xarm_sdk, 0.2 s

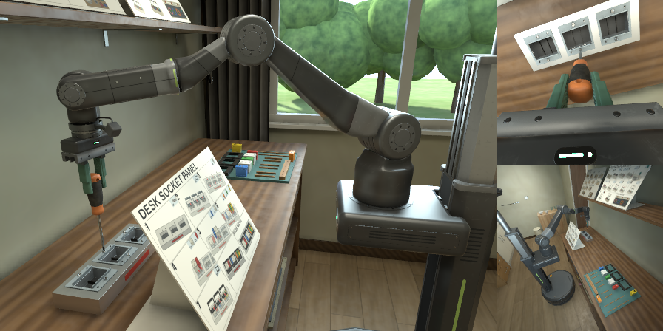R 736 266 221, 0 0 -100, 20 98 0, 31. Base. Camera 216 979 541, 20 -93 -32, -98 -21 0
arm.set_servo_cartesian([736.1, 266.1, 221.4, -179.9, 0.0, 168.3])
arm.set_gripper_position(237)
base.move(0.0, 0.0, 0.0)

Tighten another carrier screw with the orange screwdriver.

arm.set_servo_cartesian([735.4, 265.7, 219.3, -179.8, 0.0, 138.8])
arm.set_gripper_position(166)
base.move(0.0, -0.2, 0.0)
